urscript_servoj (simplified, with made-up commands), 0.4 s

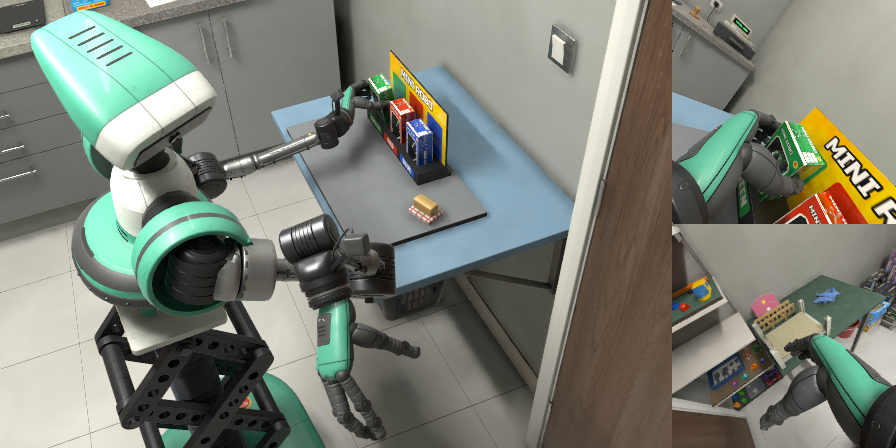R joints 73 12 43 133 106 102 -139, 181 -605 407, 52 -53 -66, -80 -57 -18, 96, tips 15 -12 123, 21 106 124, 4 106 125, -13 107 122, -28 104 102. L joints 28 19 -11 76 -56 -38 156, 705 377 130, 99 -9 -14, -11 -99 -11, 66, tips 15 -3 124, 21 -84 125, 4 -84 125, -13 -84 122, -27 -89 109. Torso joints 285. Base. Camera -55 -1046 1179, 28 67 -69, 89 -45 -8
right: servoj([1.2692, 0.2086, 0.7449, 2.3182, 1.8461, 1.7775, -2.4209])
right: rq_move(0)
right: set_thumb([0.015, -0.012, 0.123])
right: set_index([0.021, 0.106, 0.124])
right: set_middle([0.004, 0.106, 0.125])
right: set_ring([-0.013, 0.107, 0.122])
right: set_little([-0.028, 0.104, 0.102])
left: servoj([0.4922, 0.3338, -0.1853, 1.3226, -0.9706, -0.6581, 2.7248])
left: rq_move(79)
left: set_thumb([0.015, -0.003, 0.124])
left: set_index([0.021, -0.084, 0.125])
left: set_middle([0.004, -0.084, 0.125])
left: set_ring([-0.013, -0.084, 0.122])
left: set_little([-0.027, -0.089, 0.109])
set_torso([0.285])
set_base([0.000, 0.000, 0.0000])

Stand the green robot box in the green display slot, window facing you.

left: servoj([0.5238, 0.3371, -0.1850, 1.3068, -0.8256, -0.6804, 2.5921])
left: rq_move(118)
left: set_thumb([0.014, -0.010, 0.124])
left: set_index([0.021, -0.081, 0.125])
left: set_middle([0.004, -0.082, 0.124])
left: set_ring([-0.012, -0.083, 0.122])
left: set_little([-0.028, -0.091, 0.109])
set_base([0.000, 0.000, -0.0001])
